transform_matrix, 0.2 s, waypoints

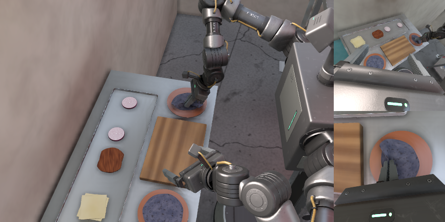R 477 -176 30, 44 6 -89, 13 -99 0, 3. L 470 307 337, 52 -61 -60, -75 -66 3, 110. Camera 471 803 1136, 6 -64 -76, -99 -10 0
right matrix: 0.886 0.134 0.445 0.477 0.121 -0.991 0.058 -0.176 0.448 0.003 -0.894 0.030; gripper: 0.003
left matrix: 0.417 -0.747 0.517 0.470 -0.434 -0.664 -0.609 0.307 0.799 0.029 -0.601 0.337; gripper: 0.110

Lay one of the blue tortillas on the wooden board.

right matrix: 0.884 0.140 0.446 0.478 0.125 -0.990 0.061 -0.175 0.450 0.002 -0.893 0.067; gripper: 0.006
left matrix: 0.517 -0.645 0.562 0.505 -0.385 -0.762 -0.521 0.317 0.764 0.053 -0.643 0.321; gripper: 0.107
